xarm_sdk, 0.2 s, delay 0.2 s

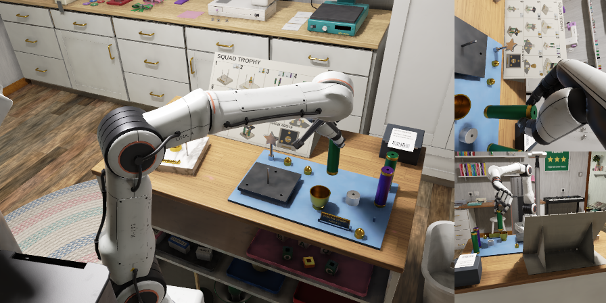R 510 -416 1003, 31 -47 -83, 83 56 0, 10, tips 22 45 176, 22 90 177, 10 62 91, -14 58 81, -31 58 74. Base. Camera -438 -347 1650, 78 19 -59, 20 -98 -5
arm.set_servo_cartesian([510.2, -416.4, 1003.4, -179.9, 34.1, 124.2])
arm.set_gripper_position(62)
arm.move_thumb(21.6, 44.7, 175.8)
arm.move_index(21.6, 90.1, 177.4)
arm.move_middle(9.5, 61.6, 91.3)
arm.move_ring(-14.2, 58.4, 81.0)
arm.move_little(-30.8, 58.4, 73.5)
base.move(0.0, 0.0, 0.0)

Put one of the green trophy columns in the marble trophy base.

arm.set_servo_cartesian([558.6, -332.5, 1027.5, -180.6, 33.8, 134.5])
arm.set_gripper_position(0)
arm.move_thumb(23.5, 67.0, 168.2)
arm.move_index(25.7, 67.4, 170.0)
arm.move_middle(9.5, 63.8, 88.6)
arm.move_ring(-14.8, 60.1, 80.3)
arm.move_little(-30.9, 59.6, 72.2)
base.move(-0.2, 0.0, 0.0)
